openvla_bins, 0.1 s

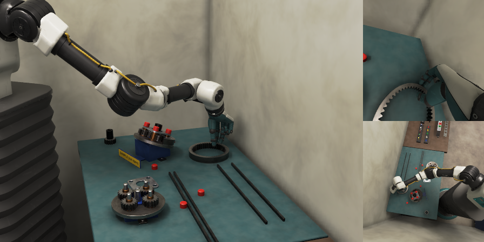R 126 75 1650, -3 97 23, 45 -20 87, 19, tips 15 29 124, 23 63 125, 6 63 125, -10 40 66, -21 39 59. Base. Camera 1491, -1 -94 -33

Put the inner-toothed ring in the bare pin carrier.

128 131 129 128 128 128 51 128 128 128 128 128 128 128 128 128 128 128 128 128 128 128 128 128 128
